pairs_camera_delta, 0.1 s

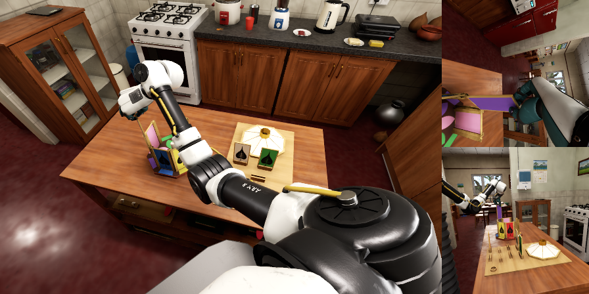R -300 -110 686, -35 20 91, -84 37 -40, 0, tips 14 37 124, 23 52 125, 6 53 125, -10 43 56, -22 42 51. Base. Head -35 50. Camera 1542, 0 -64 -77

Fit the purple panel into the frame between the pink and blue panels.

position x=+0 y=+4 z=+4 thumb thumb_x=+1 thumb_y=+15 thumb_z=-6 index index_x=-1 index_y=-8 index_z=-3 middle middle_x=-1 middle_y=-7 middle_z=-4 ring ring_x=+0 ring_y=-1 ring_z=+1 little little_x=+0 little_y=+0 little_z=+0 | base forward=+0 left=+0 turn_left=+0.0
